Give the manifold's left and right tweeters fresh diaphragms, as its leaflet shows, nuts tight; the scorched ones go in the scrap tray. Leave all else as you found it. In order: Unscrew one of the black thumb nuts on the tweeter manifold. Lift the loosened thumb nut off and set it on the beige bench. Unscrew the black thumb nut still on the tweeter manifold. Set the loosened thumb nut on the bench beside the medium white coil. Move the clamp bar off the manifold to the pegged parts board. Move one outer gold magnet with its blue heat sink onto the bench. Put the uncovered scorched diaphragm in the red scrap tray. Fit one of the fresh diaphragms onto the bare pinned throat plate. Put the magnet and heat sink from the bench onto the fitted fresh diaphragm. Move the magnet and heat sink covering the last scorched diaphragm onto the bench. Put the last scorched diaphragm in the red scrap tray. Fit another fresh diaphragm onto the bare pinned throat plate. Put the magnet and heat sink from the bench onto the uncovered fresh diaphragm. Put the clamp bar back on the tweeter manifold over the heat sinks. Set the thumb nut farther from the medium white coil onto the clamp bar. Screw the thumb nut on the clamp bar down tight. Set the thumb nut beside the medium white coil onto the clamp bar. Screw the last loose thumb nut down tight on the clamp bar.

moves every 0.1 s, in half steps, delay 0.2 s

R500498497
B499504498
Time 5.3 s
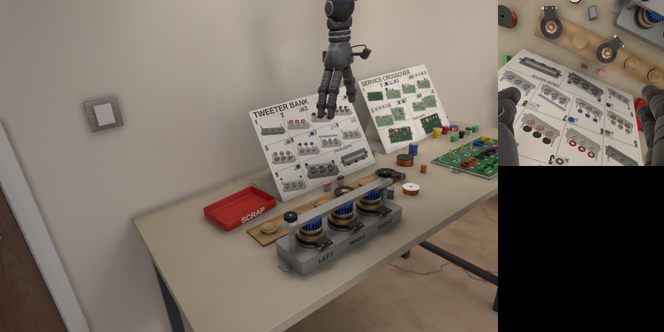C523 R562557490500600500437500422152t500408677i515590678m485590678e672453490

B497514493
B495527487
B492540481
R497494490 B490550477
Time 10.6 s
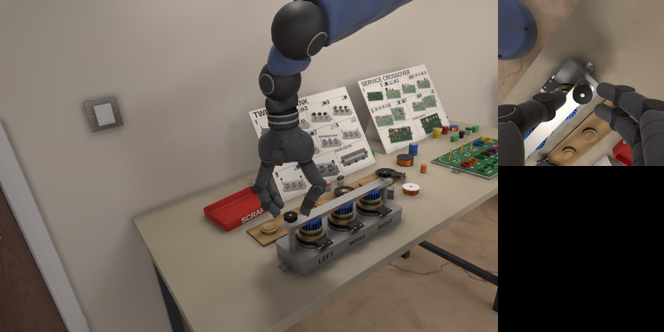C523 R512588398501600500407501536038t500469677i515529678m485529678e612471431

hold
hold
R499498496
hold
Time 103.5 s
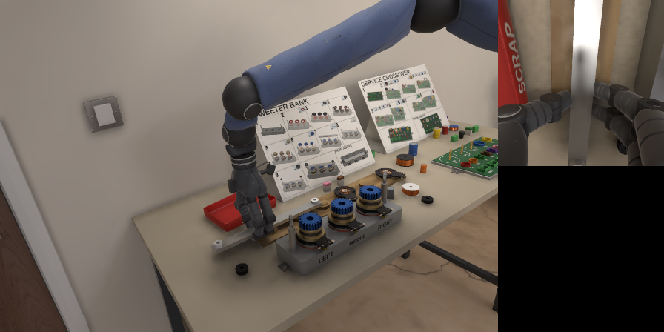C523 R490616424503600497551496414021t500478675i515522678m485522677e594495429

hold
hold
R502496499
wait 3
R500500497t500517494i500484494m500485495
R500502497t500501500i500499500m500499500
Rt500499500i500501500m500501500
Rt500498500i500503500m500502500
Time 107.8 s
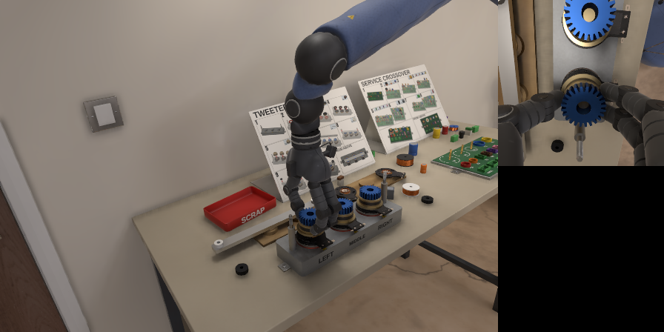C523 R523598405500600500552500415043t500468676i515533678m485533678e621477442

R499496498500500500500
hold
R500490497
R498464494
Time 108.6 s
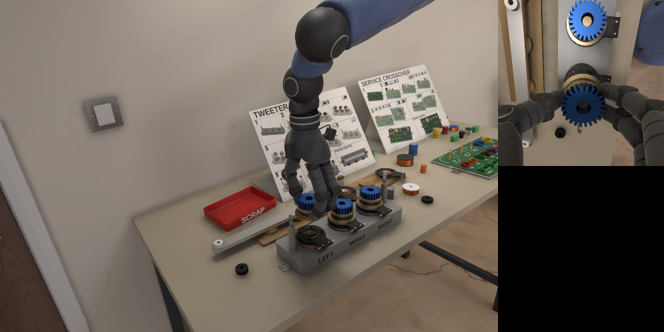C523 R522588405500600500552500415043t500468676i515533678m485533678e623471439

R428500424e421514446
R427542419e413536452
R435572426e415552460
R449596443e426568477
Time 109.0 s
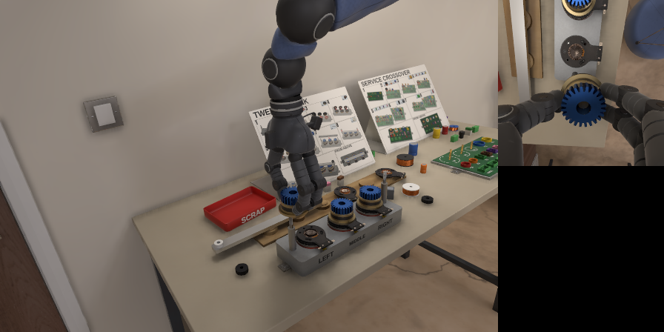C523 R509581390500600500552500415043t500468676i515533678m485533678e607470425

R466610460e440574492
R484608477e456572504
R493596487e467566509
R499570496e482550513
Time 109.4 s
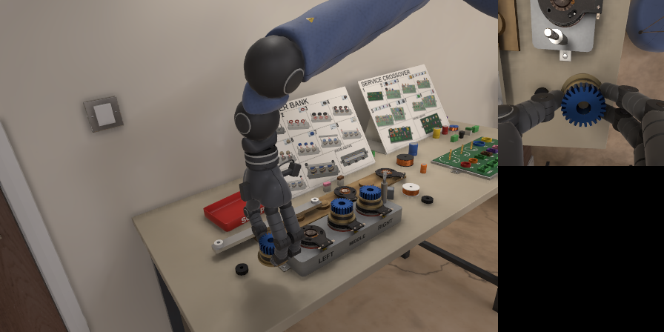C523 R498604380501600500552500414043t500468676i515533678m485533678e593484422

R503542498e491532511
R503516498e497516507
Re500508503
hold
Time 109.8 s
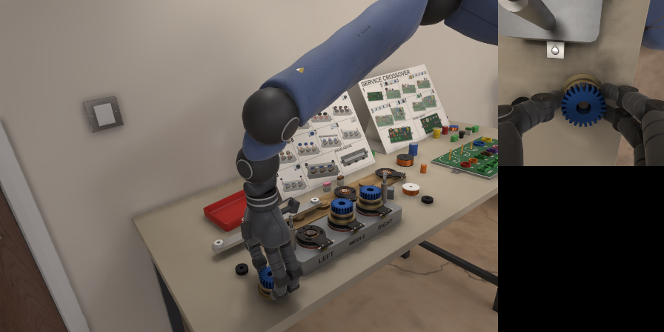C523 R498617379500600500552500415043t500468676i515533678m485533678e590491423

hold
R502500499t500530489i500475493m500476493
Rt500510497i500491498m500491498
Rt500499500i500501500m500501500
R502498499t500498500i500502500m500502500
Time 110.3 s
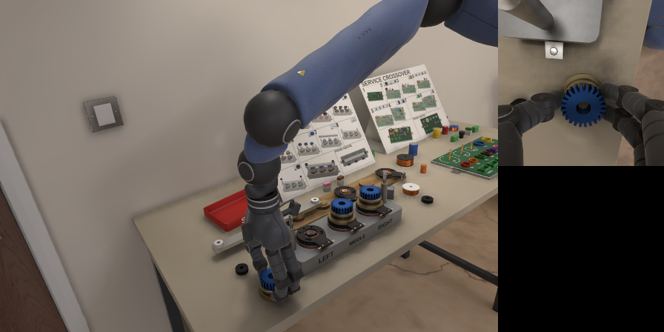C523 R498618379500600500552500415045t500466676i515534678m485534678e590491423

R500486500t500497500i500503500m500503500
R503468500t500497500i500504500m500504500
R509452506t500488500i500512500m500512500
R521446515t500480500i500520500m500521500e528466512
R537450530t500477500i500521500m500521500e543466526
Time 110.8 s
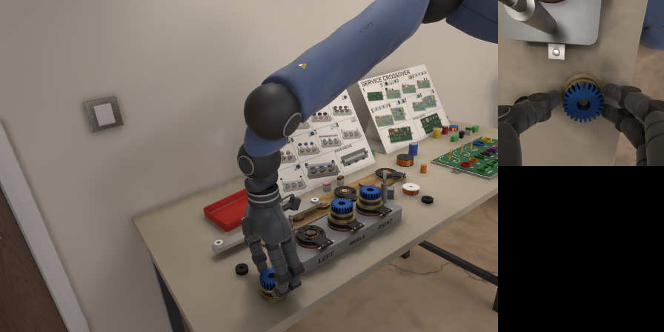C523 R499612380500600500552500415056t500461676i515539678m485540678e593488424

R552458544e554470537
R559470554t500492500m500506500e561478547
R564476558e562484549
R564480555e563486546
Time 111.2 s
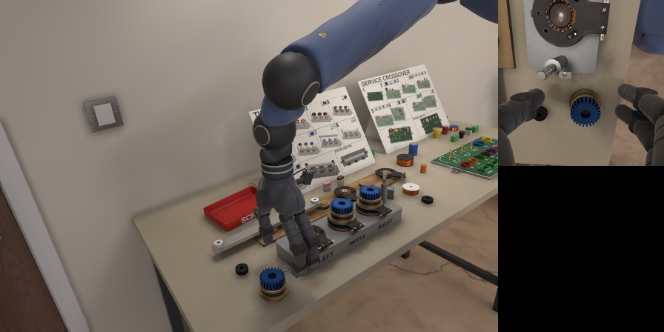C523 R509603389499600500552501415098t500439676i515559678m485560678e605480431

R559484551e559488541
R548496539e543498533
R534508527e528506525
R518520514e509514516
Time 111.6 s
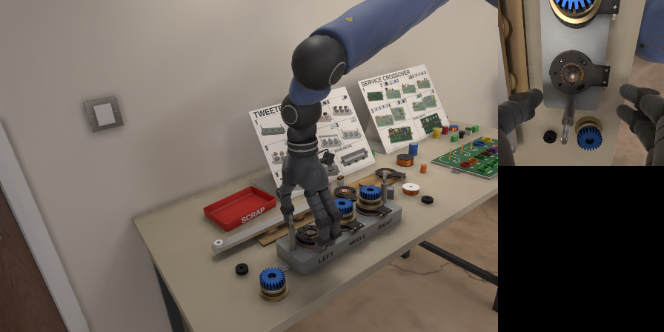C523 R521600400499600500552501415099t500438676i515560678m485560678e616477439

R506528505e495520511
R502528499e490522507
R500522497e492518506
R500510497e495512504
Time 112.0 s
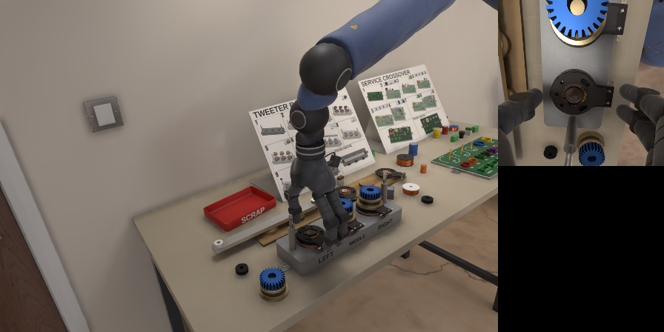C523 R524606403500600500552500415099t500438676i515560678m485560678e619479443

Re498506501
hold
hold
R499498496t500506500i500496500m500496500
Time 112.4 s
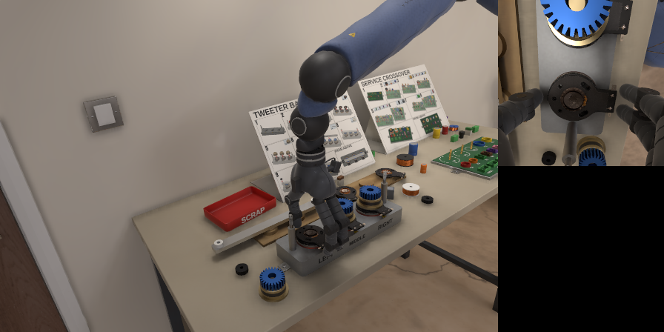C523 R524608403500600500552500415099t500438676i515560678m485560678e619481443

R498498494t500507500i500495500m500490500
Ri500495500m500495500
Rt500502500i500495500m500495500
Rt500496500i500495500m500501500
Rt500498500i500499500m500499500
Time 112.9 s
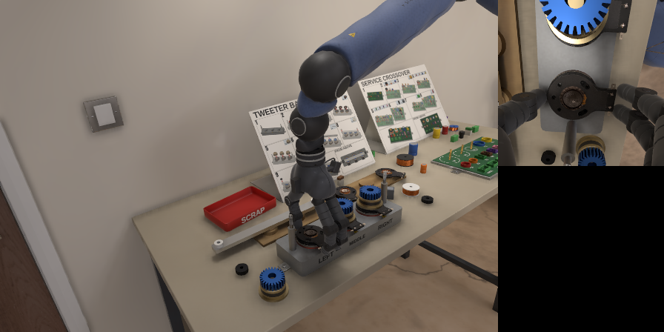C523 R524608402500600500552500415089t500443676i515555678m485555678e618481443

Rt500502500i500498500m500497500
R500496497t500505500i500497500m500496500
R500486497t500506500i500496500m500495500
R500472497i500495500m500495500
R499458496t500505500i500495500m500495500
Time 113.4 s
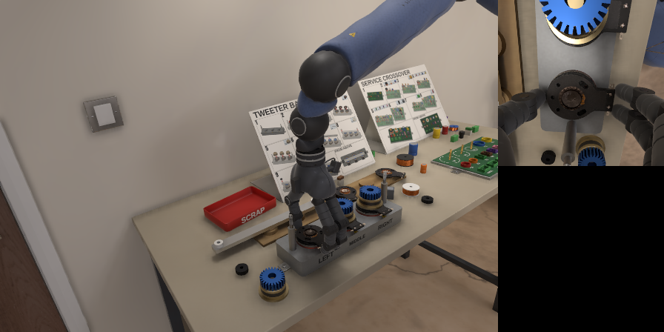C523 R524608402500600500552500415088t500442676i515553678m485553678e618481443

R499452496i500495500m500495500
R500468497
hold
R499498498
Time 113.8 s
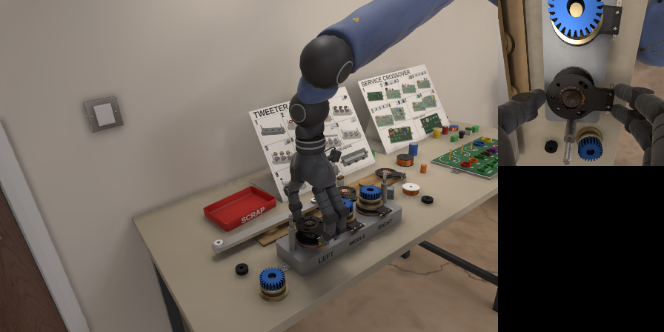C523 R524600402500600500552500415087t500443676i515552678m485552678e620477442

hold
R499494498
R498472501e505484494
R491450509500502500500e509474489
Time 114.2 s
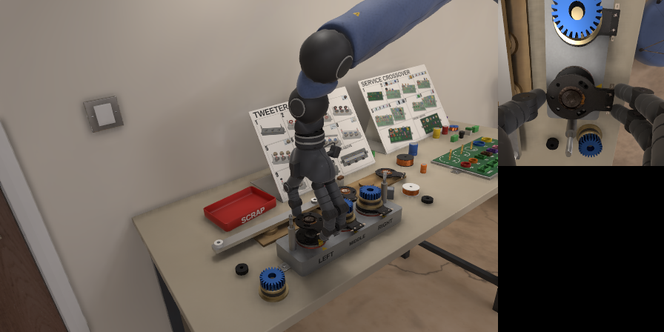C523 R524599402500600500552500415087t500443676i515552678m485552678e621477442

R477440529500508500500e503478488
R459446552500518500500e493490487
R442468577500540500500e477512492
R432494591502564499500e460536496
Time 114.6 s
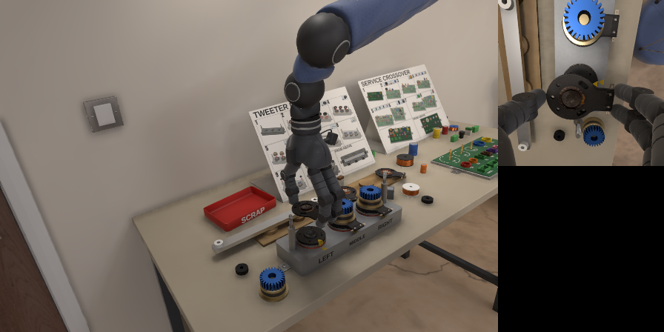C523 R522590406500600500550500413087t500443676i515552678m485552678e622472440

R429510596502574499500e449548495
R429516596502574499500e443534479
R429518596503574500500e438536473
R427516594504576502500e434554476
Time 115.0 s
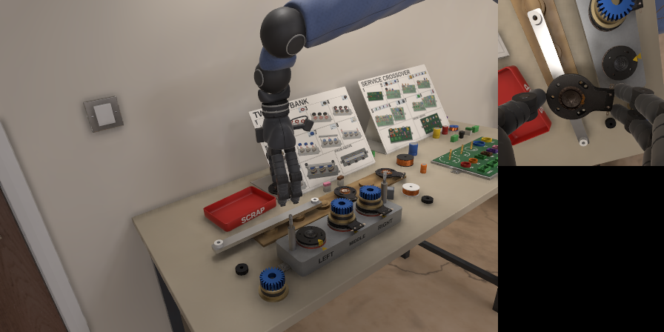C523 R506588428501600499503499400087t500443676i515552678m485552678e612478436

R432528594503576500500e426574477
R434538590503574500500e421570463
R449552569504564499500e432572468
R466556545506552501500e449574485
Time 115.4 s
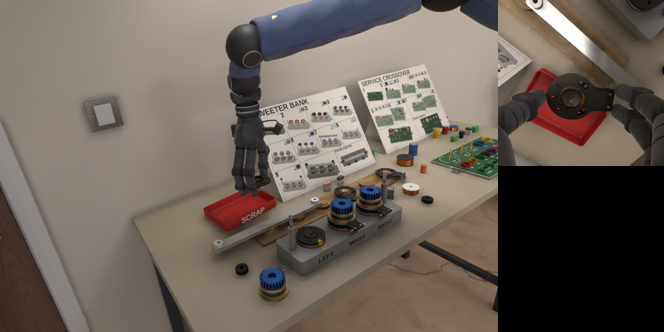C523 R492592447500600498454499411087t500443676i515552678m485552678e601488432

R484550522504536502500e473558500
R495536506504522502500
R502516499
R502506496
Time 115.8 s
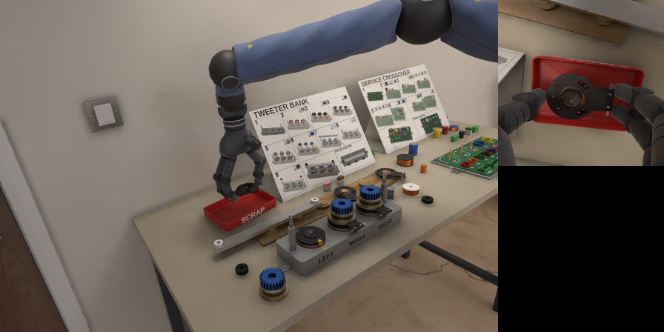C523 R484603458501600499423500436087t500443676i515552678m485552678e590501428

hold
hold
R495514486
R490532480
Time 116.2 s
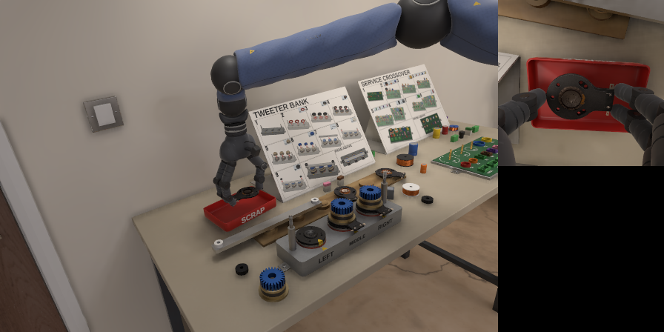C523 R484606458500600500421500439087t500443676i515552678m485552678e591502430

R493542483
R499542491
R502534496
R502522499
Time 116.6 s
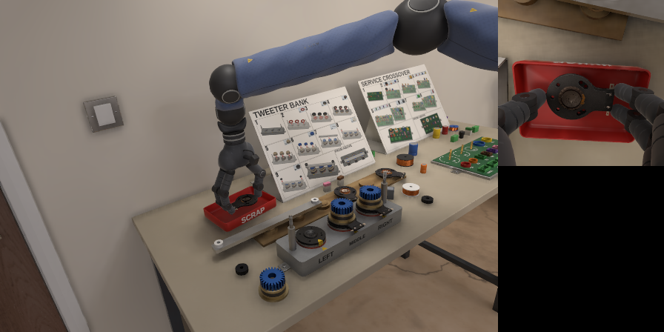C523 R482612456500600500421500439087t500443676i515552678m485552678e589506429

R500508497
hold
hold
Rt500503500i500498500m500498500
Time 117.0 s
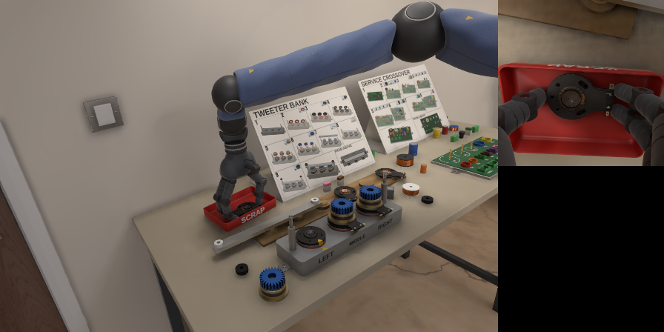C523 R482618456500600500421500439087t500443676i515552678m485552678e589509431

Rt500501500i500500501m500500501
Rt500498500i500502500m500502500
R500496497t500497500i500503500m500503500
R499476496500488497500t500496500i500504500m500504500
R501452494500472500500t500496500i500507500m500507500
R509436486500450500500t500498500
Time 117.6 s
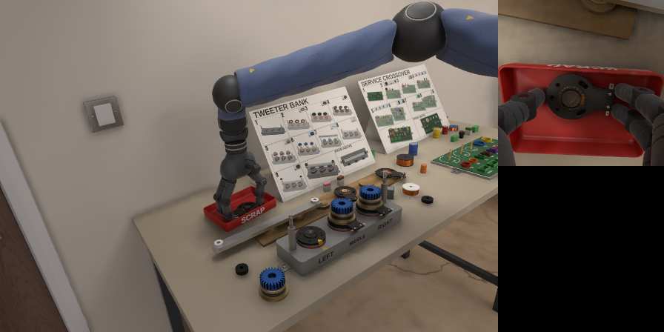C523 R482617456500600500422500438091t500440676i515554678m485554678e589508430

R525436477500432500500e519432489
R547452463500416500500t500501500
R571468458500408500500
R585482468500406500500
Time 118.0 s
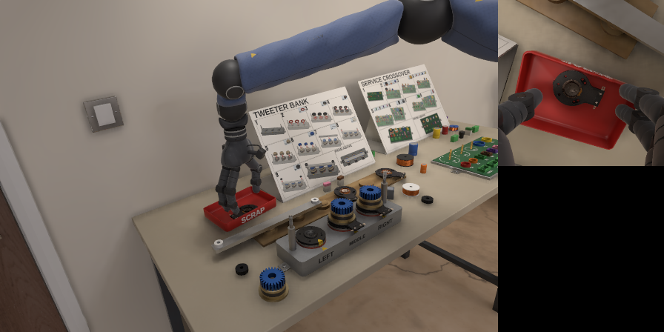C523 R486605452500600500455500411100t500437676i515560678m485560678e596492430

R590488482499406498500e571434523
R594490497497406500500e569436517
R592488505497406500500
R594488514499406498500
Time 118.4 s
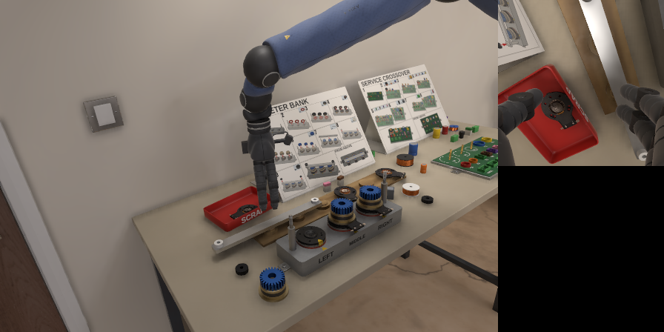C523 R505602447500600501525501403099t500438676i515560678m485560678e613475435

R591490520499404498500
R590490526497404500500e560450501
R587490528498406501500e555450495
R582488527500412500500
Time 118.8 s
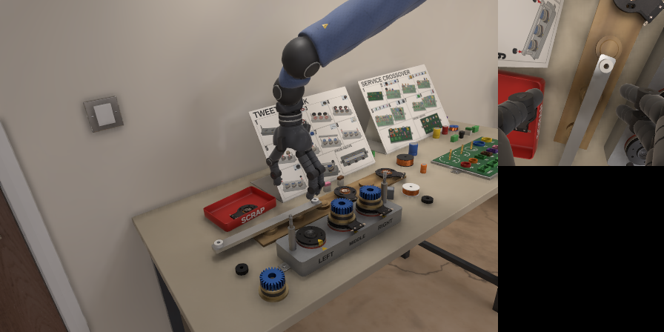C523 R525600451500600500584500445099t500438676i515560678m485560678e628462436

R579490527500416500500
R575492529499416498500e554486517
R575496529499418498500e562504534
R570508528500420500500e562520549
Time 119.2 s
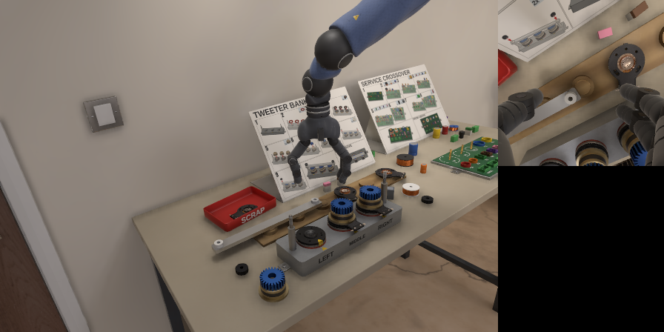C523 R543598458499600500600501510099t500438676i515560678m485560678e641453436

R559524527500422500500e558546564
R542534517502436499500e544562567
R520534508502458499500e521558554
R504522499502476499500e503540532
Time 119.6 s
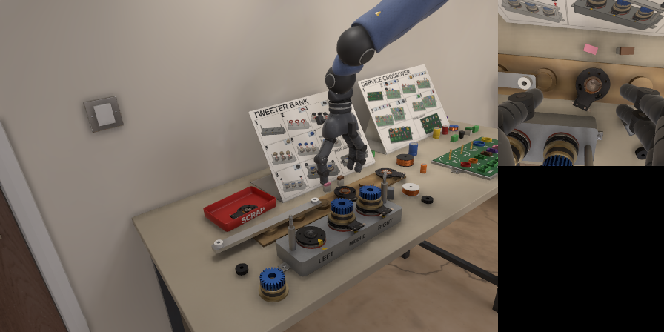C523 R558602464499600500577501564099t500438676i515560678m485560678e655461448

R499510496
hold
R499496496500500500500
R500496497
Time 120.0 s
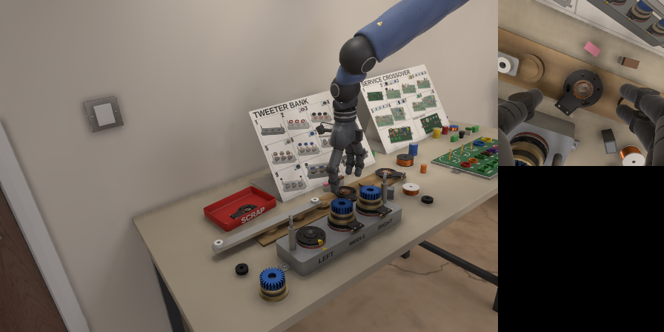C523 R559607465500600500566500575099t500438676i515560678m485560678e656465452

hold
R499508498t500508500i500493500m500493500e497520512
R499530498499500498500t500513500i500489500m500489500e495546528
R500544500t500511500i500489500m500488500e498562538
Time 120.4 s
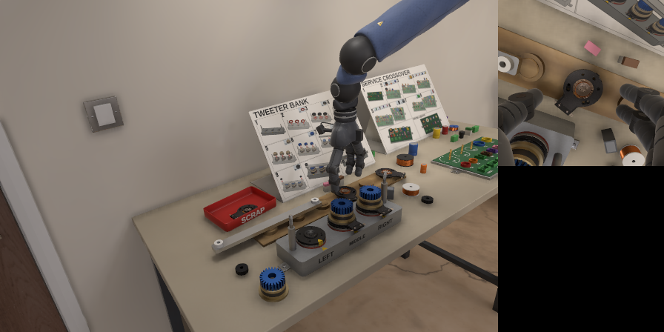C523 R559607465500600500566500576099t500438676i515560678m485560678e656466453

R501540502t500499500i500500499m500500499e504562539
R500524497t500501500i500498500m500498500e504548529
Rm500498500e502526516
Rt500507500i500494500m500494500
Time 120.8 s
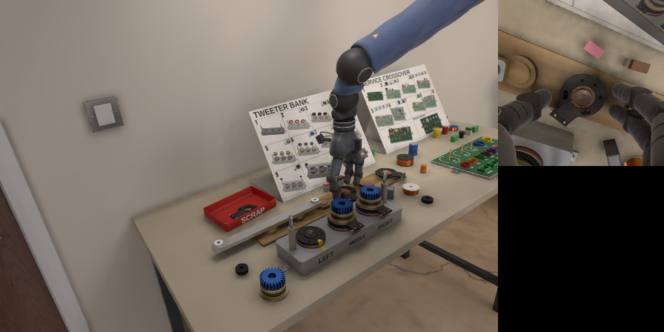C523 R559615466500600499566500576079t500449676i515551678m485550678e656476458

Rt500502500i500498500m500498500
Rt500502500i500498500m500498500
Rt500506500i500493500m500493500
R500500497500498500500t500501500i500499500m500499500e501518509
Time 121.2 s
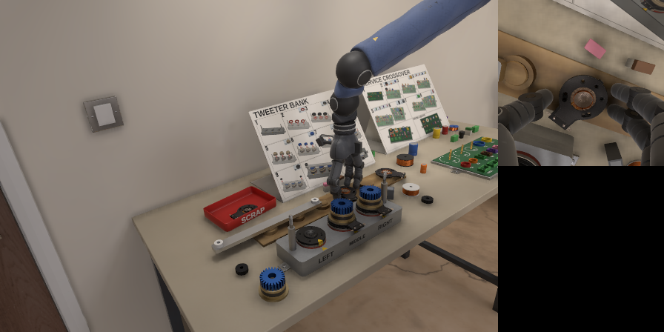C523 R559616465500600499566500576073t500452677i515548678m485547678e657478460

Rt500504500i500497500m500497500e505524514
Rt500505500i500495500m500495500e506526515
Rt500505500i500495500m500495500e505524514
Rt500505500i500495500m500495500e505524514
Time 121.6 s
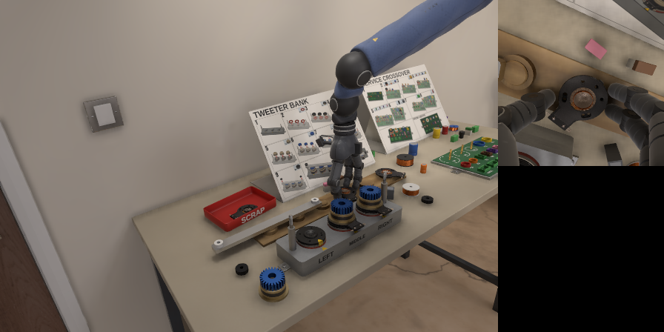C523 R559616465500600499565500576067t500455677i515545678m485544678e658481462

Rt500501500i500499500m500499500e505524514
Rt500503500i500498500m500498500e502526513
R499494496t500506499i500496499m500495499
R500482497t500509498i500494499m500493499
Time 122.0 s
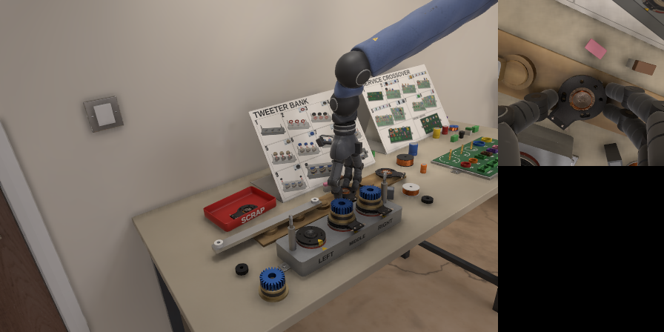C523 R559616465500600499565500576060t500458677i515541678m485541678e659484464

R500466497
R500452497i500494499m500493499
R499454498i500493499
R500476497
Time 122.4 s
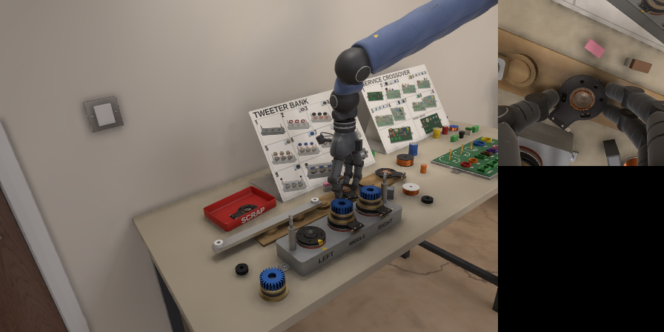C523 R559613465500600499565500576058t500460676i515540678m485541678e661484464

hold
R499498498
hold
hold
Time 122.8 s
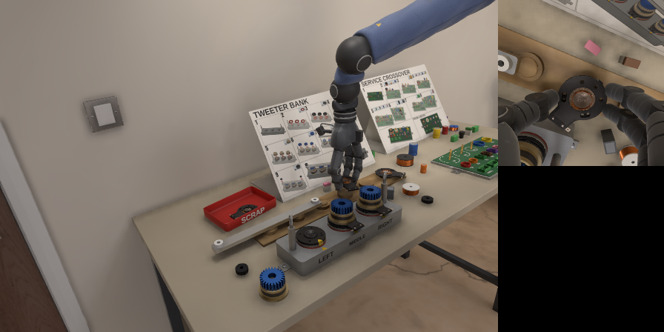C523 R559608465500600499565500576058t500459676i515540678m485540678e662481463

hold
R499496496
hold
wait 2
R496472491500498500500
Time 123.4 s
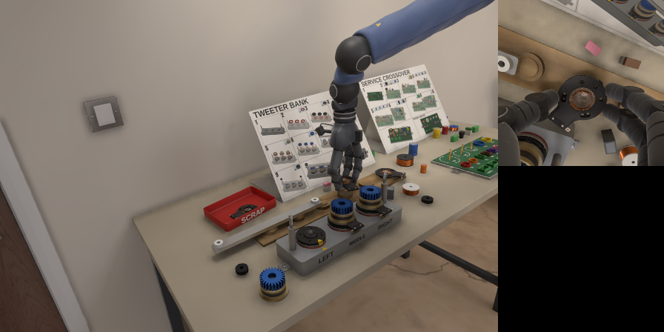C523 R559607465500600499565500576058t500459676i515540678m485540678e662481463

R488450477500494500500
R469444446500488500500
R453452418502486499500
R440462400502484499500
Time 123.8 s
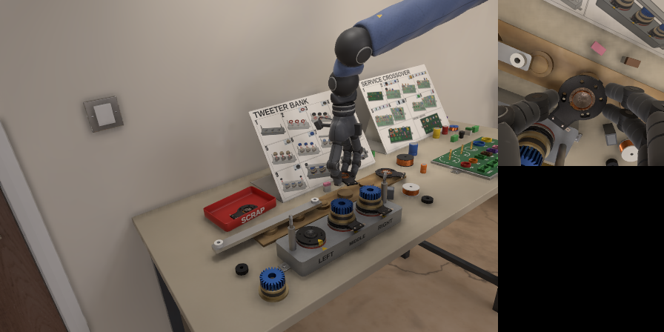C523 R557601462500600499562501578058t500459676i515540678m485540678e662478462

R438474394500484500500
R437478392500484500500e430484464
R437478392498484501500e428484458
R436478391498484501500
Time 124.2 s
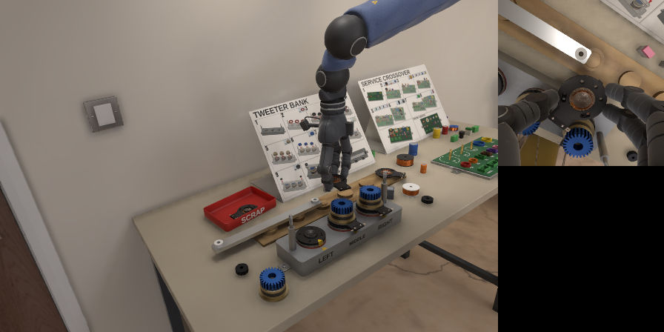C523 R542593437500600500551499586058t500459676i515540678m485540678e646472452

R437484392498484501500
R442502399500484500500
R446524408500486500500
R461546432498488501500
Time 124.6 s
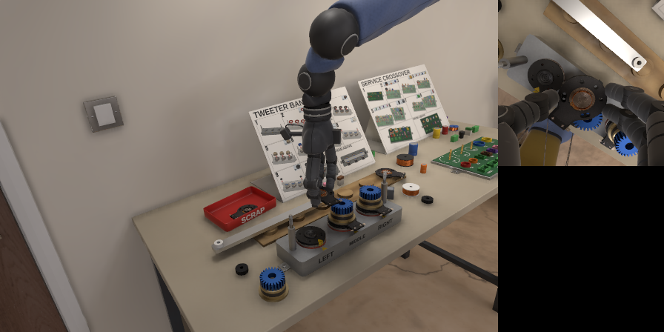C523 R529591415500600501540499592058t500459676i515540678m485540678e629469442

R478558459498488501500
R493554483498492501500e472530503
R498536494
R499516496
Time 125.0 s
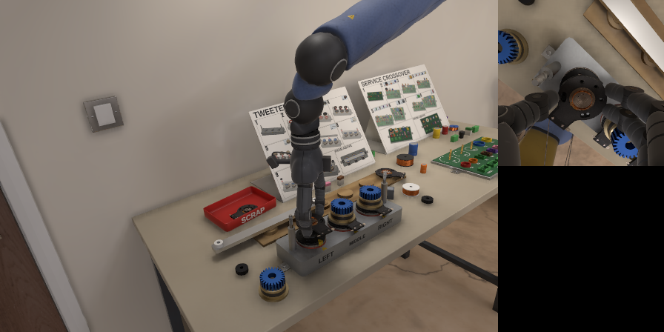C523 R523603405501600500533500595058t500459676i515540678m485540678e619475440

hold
hold
R500500497502498499500
R500504497502496496500
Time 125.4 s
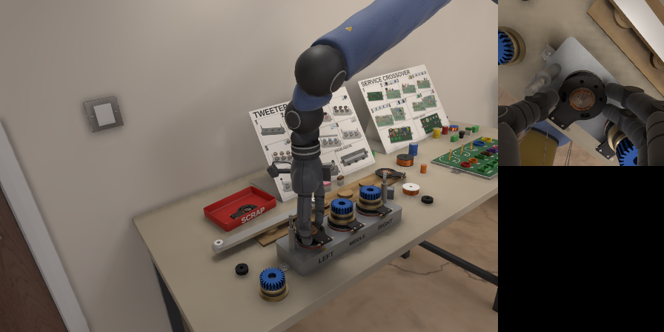C523 R523605405500600500533500595058t500459676i515540678m485540678e618477440

R500506497
R500506497
R500504497
R500502497
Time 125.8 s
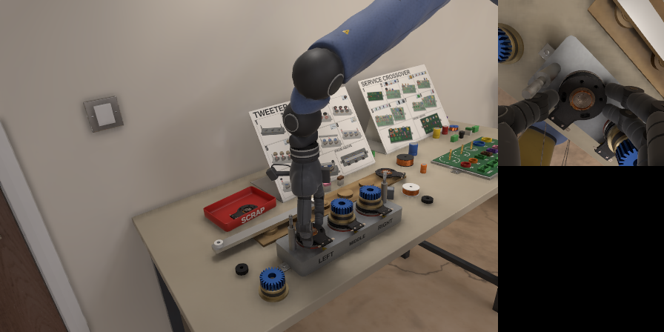C523 R523607405502600500531499595058t500459676i515540678m485540678e617477439

hold
R500500497
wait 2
Rt500506499i500496499m500495499
Rt500502500i500498500m500498500
Rt500499500i500501500m500501500
Rt500498500i500502500m500502500
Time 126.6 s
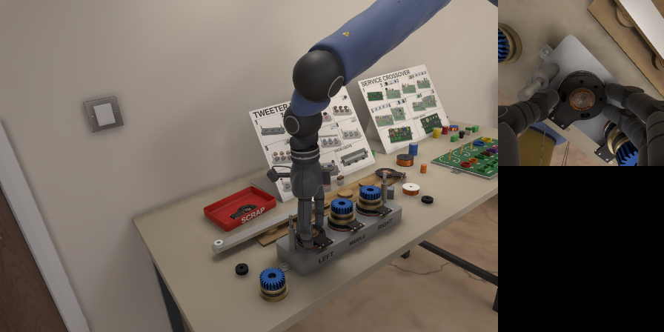C523 R523607405502600501531499595058t500459676i515540678m485540678e616477439

Rt500497500i500504500m500504500
R499494496t500496500i500504500m500505500
R498472497t500492500i500507500m500507500
R495448494500506500500t500494500i500505500m500505500
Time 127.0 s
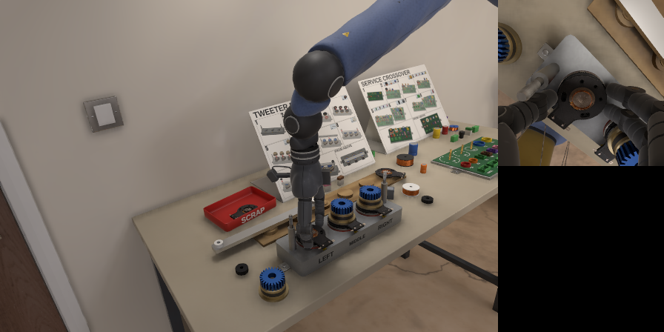C523 R523607405502600500531499595063t500457676i515542678m485542678e616477439

R488434484500534500500
R477434472500564500500
R463444463500584500500
R457458454502592499500
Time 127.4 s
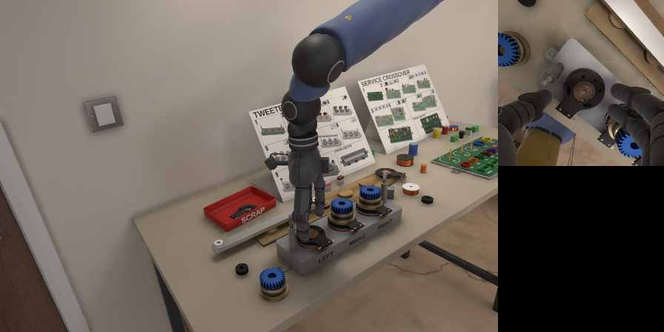C523 R522598403502600500541499591075t500450676i515548678m485548678e618474438

R454472450502592499500e455520476
R453480445500592500500e451524474
R452488444501594502500
R450500445503594500500
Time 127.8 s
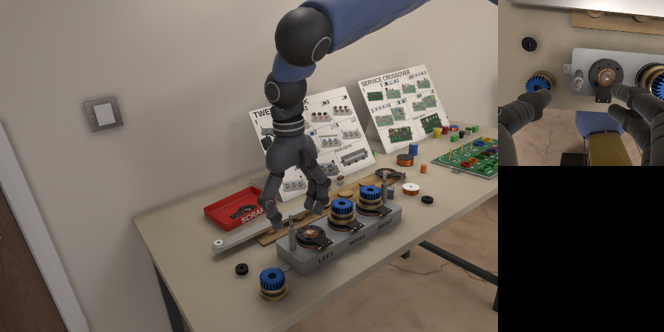C523 R512588393501600499593499538076t500450676i515548678m485549678e609477433

R455522451502594499500
R462540458502592499500
R474554467501592502500
R485562479501592502500e467568506
